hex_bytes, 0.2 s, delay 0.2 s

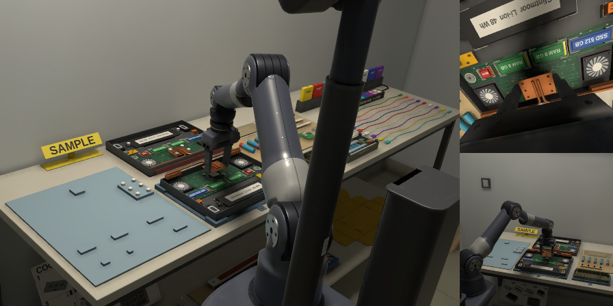R 39 750 1439, 0 100 0, -70 0 -72, 67. Base. Camera 809, 5 44 90, 99 -10 0

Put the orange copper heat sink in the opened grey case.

7FD80482F800800800766800800800
